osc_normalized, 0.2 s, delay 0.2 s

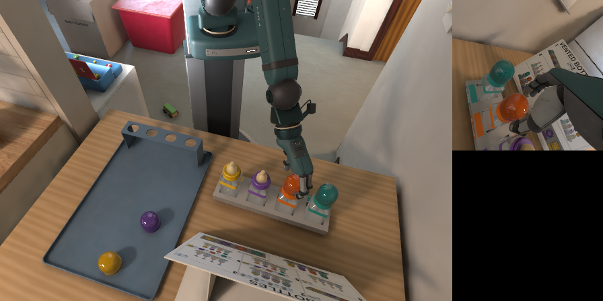R 655 125 182, 1 1 -100, 99 16 1, 67, tips 15 6 124, 21 88 125, 4 88 125. Base. Camera 1001 -118 812, -59 10 -80, 14 99 2

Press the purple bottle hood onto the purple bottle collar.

[0.000, -0.262, 0.013, 0.004, -0.006, -0.117, -0.42, 0.000, 0.000, 0.000, 0.000, 0.000, 0.000, 0.000, 0.000, 0.000, 0.000, 0.000, 0.000]
